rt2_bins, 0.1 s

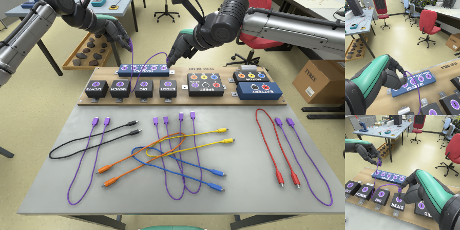R 597 8 136, 3 55 -83, 100 -4 1, 2, tips 14 35 125, 16 59 127, 7 45 64, -10 43 57, -22 41 51. L 712 159 129, 0 -54 -84, -100 -1 0, 2, tips 14 -36 124, 16 -60 125, 7 -45 63, -10 -43 56, -22 -41 52. Base. Head 0 40. Camera 163 0 399, 64 0 -77, 0 -100 0

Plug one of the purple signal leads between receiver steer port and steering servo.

0 128 128 119 128 128 128 255 128 128 128 128 128 128 128 128 128 128 128 128 128 128 128 128 128 118 128 128 129 255 128 128 128 128 128 128 128 128 128 128 128 128 128 128 128 128 128 128 128 128
